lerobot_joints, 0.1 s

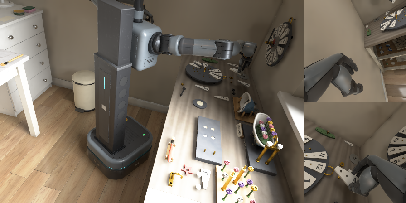R joints 75 96 -83 92 99 -42 6, 621 -493 898, -1 -1 -100, 99 11 -1, 24, tips 17 25 123, 25 65 124, 6 66 124, -14 43 57. L joints 93 111 -91 123 106 -45 -2, 527 342 952, 1 0 -100, -87 50 -1, 40, tips 17 -18 124, 26 -75 125, 6 -75 125, -13 -40 67. Torso joints 530. Base. Camera -838 -865 1530, 64 47 -60, 67 -73 15
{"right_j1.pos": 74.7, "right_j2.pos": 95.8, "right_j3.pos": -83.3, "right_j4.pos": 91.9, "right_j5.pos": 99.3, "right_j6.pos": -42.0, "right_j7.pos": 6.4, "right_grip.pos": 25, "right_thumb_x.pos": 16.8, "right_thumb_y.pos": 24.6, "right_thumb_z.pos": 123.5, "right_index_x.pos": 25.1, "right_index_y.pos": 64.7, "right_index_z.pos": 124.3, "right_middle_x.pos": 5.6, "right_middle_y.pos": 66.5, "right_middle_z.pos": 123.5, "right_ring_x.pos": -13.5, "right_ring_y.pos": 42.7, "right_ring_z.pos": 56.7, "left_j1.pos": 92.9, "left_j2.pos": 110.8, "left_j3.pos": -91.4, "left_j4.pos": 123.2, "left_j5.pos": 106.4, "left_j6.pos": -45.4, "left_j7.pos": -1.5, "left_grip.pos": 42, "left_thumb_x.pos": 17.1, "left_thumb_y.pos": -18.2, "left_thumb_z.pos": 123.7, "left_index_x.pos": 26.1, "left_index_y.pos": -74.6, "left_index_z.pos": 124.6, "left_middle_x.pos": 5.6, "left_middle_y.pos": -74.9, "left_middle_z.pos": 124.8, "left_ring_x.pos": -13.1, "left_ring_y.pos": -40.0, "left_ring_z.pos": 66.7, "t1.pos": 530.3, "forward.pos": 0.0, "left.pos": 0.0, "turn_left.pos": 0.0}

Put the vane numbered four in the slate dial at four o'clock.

{"right_j1.pos": 75.5, "right_j2.pos": 101.3, "right_j3.pos": -85.3, "right_j4.pos": 107.2, "right_j5.pos": 78.4, "right_j6.pos": -44.3, "right_j7.pos": 39.7, "right_grip.pos": 10, "right_thumb_x.pos": 20.2, "right_thumb_y.pos": 50.2, "right_thumb_z.pos": 115.2, "right_index_x.pos": 24.1, "right_index_y.pos": 55.5, "right_index_z.pos": 121.7, "right_middle_x.pos": 5.6, "right_middle_y.pos": 55.8, "right_middle_z.pos": 119.4, "right_ring_x.pos": -13.4, "right_ring_y.pos": 42.8, "right_ring_z.pos": 56.7, "left_j1.pos": 92.9, "left_j2.pos": 110.7, "left_j3.pos": -91.4, "left_j4.pos": 123.1, "left_j5.pos": 106.4, "left_j6.pos": -45.4, "left_j7.pos": -1.5, "left_grip.pos": 42, "left_thumb_x.pos": 17.0, "left_thumb_y.pos": -18.2, "left_thumb_z.pos": 123.8, "left_index_x.pos": 25.7, "left_index_y.pos": -74.7, "left_index_z.pos": 124.5, "left_middle_x.pos": 5.6, "left_middle_y.pos": -75.0, "left_middle_z.pos": 124.8, "left_ring_x.pos": -13.4, "left_ring_y.pos": -40.7, "left_ring_z.pos": 66.2, "t1.pos": 530.3, "forward.pos": 0.0, "left.pos": 0.0, "turn_left.pos": 0.0}
